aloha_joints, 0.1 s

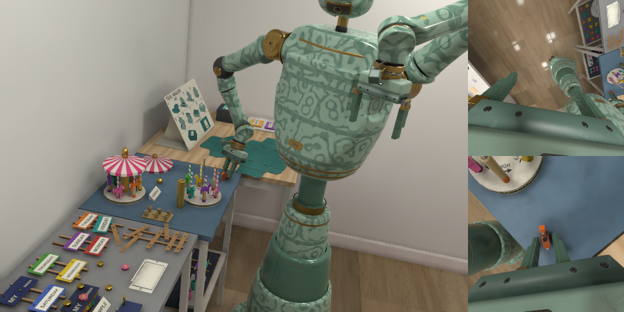R joints 13 66 -119 90 -45 -51 -20, 36 -436 28, 37 4 -93, 11 -99 0, 26. L joints 5 140 2 123 161 -83 47, 300 350 593, 0 0 -100, 0 -100 0, 110. Torso joints 556. Base. Camera 1250 880 948, -62 -66 -42, -76 65 11
[0.091, 2.441, 0.030, 2.151, 2.811, -1.454, 0.827, 1.00, 0.225, 1.154, -2.073, 1.564, -0.789, -0.891, -0.350, 0.23, 0.556, 0.000, 0.000, 0.000]

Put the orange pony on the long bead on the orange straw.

[0.090, 2.441, 0.031, 2.151, 2.810, -1.453, 0.827, 1.00, 0.225, 1.150, -2.072, 1.558, -0.786, -0.888, -0.350, 0.23, 0.556, 0.000, 0.000, 0.000]
